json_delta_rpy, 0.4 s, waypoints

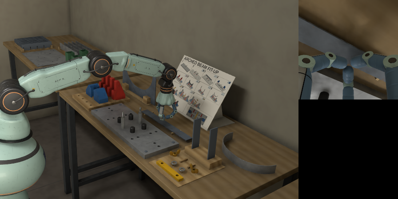R 671 -116 902, 1 2 -100, 1 -100 -2, 7, tips 0 -11 133, 11 7 133, -10 6 133. Base. Camera -334 -1382 1706, 53 75 -40, 82 -57 4

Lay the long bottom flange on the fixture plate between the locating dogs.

{"arm": {"position": {"x": 0.0, "y": 3.1, "z": 4.5}, "rotation": {"roll": 1.4, "pitch": 0.0, "yaw": 0.0}, "grip": 0.21, "thumb": {"thumb_x": 0.0, "thumb_y": -15.5, "thumb_z": -0.2}, "index": {"index_x": 13.3, "index_y": 7.4, "index_z": 0.2}, "middle": {"middle_x": -15.0, "middle_y": 8.6, "middle_z": 0.4}}}
